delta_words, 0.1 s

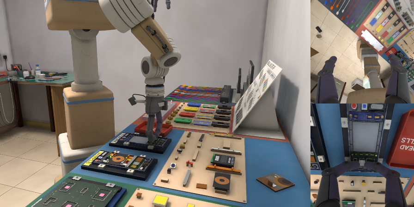R -1 319 749, 0 100 -1, 32 0 95, 9, tips 0 -14 130, 0 12 131. L 29 -142 1275, 0 100 0, 42 0 -91, 126, tips 0 75 146, 0 -74 147. Base. Camera 1145, 0 26 97, 100 0 0

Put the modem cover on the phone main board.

R down 4 near 1 close 9t500504498i500495497 L right 0 tipaway 0 B500500500
